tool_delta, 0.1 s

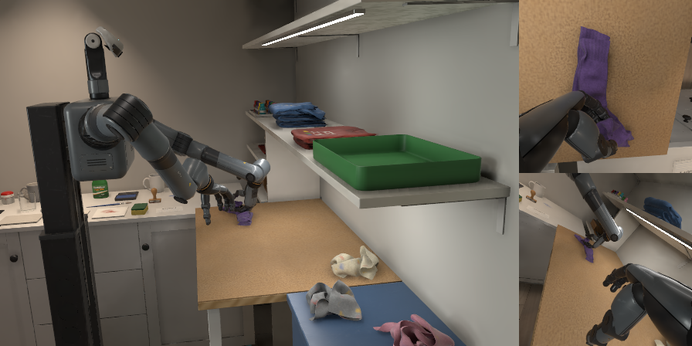R -164 472 1509, 7 99 15, 45 -17 87, 80, tips 17 -2 124, 28 95 124, 6 95 125, -17 95 121. L -129 586 2017, -68 37 63, -27 -93 26, 32, tips 17 -23 123, 26 -70 124, 6 -72 125, -15 -70 121. Base. Camera 1463, -1 22 98, 100 4 0

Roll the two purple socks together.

R499501501500500500499t500500500i500499501m500500500r500500500 L500496496500500501514t500508500i500493500m500485499r500493500
